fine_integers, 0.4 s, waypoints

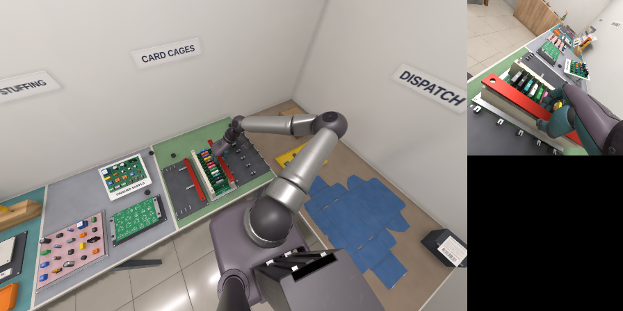R 450 41 107, 2 1 -100, -14 99 1, 20, tips 15 30 124, 24 64 126, 7 65 125, -10 42 56, -22 42 51. Base. Camera 9 128 824, 52 -19 -84, -34 -94 0
44956,4055,10661,-2221,31118,161,1987,1535,2965,12435,2372,6446,12578,684,6458,12535,-1044,4234,5607,-2192,4203,5104,0,0,0

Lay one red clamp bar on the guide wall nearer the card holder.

44936,4060,10138,-2159,31106,150,544,1700,4726,11915,2281,5481,12251,616,5487,12142,-1066,4262,5581,-2137,4157,5185,2,-3,0
